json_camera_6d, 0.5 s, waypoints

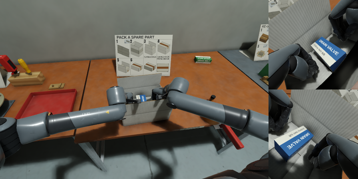R 124 80 722, -9 78 62, -37 -61 71, 0, tips 15 46 121, 24 50 124, 6 50 124, -13 51 121. L -20 102 698, 15 75 64, -8 66 -75, 0, tips 15 -46 122, 24 -51 124, 6 -50 124, -13 -51 121. Base. Head -14 46. Camera 1444, 0 -70 -72
{"right": {"position": [0.124, 0.080, 0.722], "rotation": [-0.926, 0.163, -0.342, -0.367, -0.605, 0.706], "gripper": 0.000, "thumb": [0.015, 0.046, 0.121], "index": [0.024, 0.050, 0.124], "middle": [0.006, 0.050, 0.124], "ring": [-0.013, 0.051, 0.121]}, "left": {"position": [-0.020, 0.102, 0.698], "rotation": [0.986, -0.063, -0.154, -0.075, 0.657, -0.750], "gripper": 0.000, "thumb": [0.015, -0.046, 0.122], "index": [0.024, -0.051, 0.124], "middle": [0.006, -0.050, 0.124], "ring": [-0.013, -0.051, 0.121]}, "base": [0.000, 0.000, 0.000], "head": [-0.250, 0.799]}

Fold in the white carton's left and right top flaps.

{"right": {"position": [0.097, 0.050, 0.688], "rotation": [-0.876, 0.003, -0.482, -0.384, -0.608, 0.695], "gripper": 0.000, "thumb": [0.022, 0.077, 0.102], "index": [0.022, 0.029, 0.112], "middle": [0.006, 0.039, 0.118], "ring": [-0.013, 0.052, 0.121]}, "left": {"position": [0.006, 0.068, 0.670], "rotation": [0.930, -0.211, -0.301, -0.093, 0.658, -0.747], "gripper": 0.000, "thumb": [0.022, -0.077, 0.103], "index": [0.022, -0.029, 0.113], "middle": [0.006, -0.039, 0.118], "ring": [-0.013, -0.052, 0.121]}, "base": [0.000, 0.000, 0.000], "head": [-0.250, 0.799]}
